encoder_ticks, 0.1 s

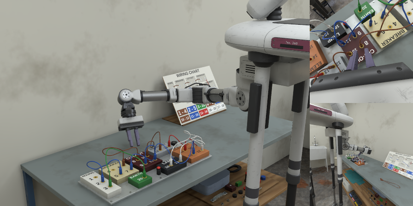R joints 21 77 -85 83 113 -95 -93, 660 260 98, -55 23 -80, 39 92 1, 20. Torso joints 666. Base. Camera -550 1242 772, 70 -64 -30, -68 -73 -2
2287,2923,1077,2997,3332,962,989,20,666,0,0,2048

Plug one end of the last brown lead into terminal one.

2274,2972,1119,2926,3368,898,962,20,666,0,0,2048
